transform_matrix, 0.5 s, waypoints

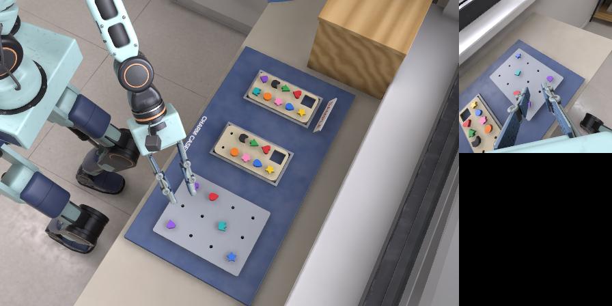R 462 -80 87, 44 -40 -80, -69 -73 -2, 32. Camera 672 -401 1098, -13 39 -91, 94 35 2
matrix: 0.577 -0.688 0.440 0.462 -0.561 -0.725 -0.399 -0.080 0.593 -0.016 -0.805 0.087; gripper: 0.032

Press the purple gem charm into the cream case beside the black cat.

matrix: 0.427 -0.846 0.319 0.450 -0.684 -0.533 -0.498 -0.124 0.592 -0.006 -0.806 0.075
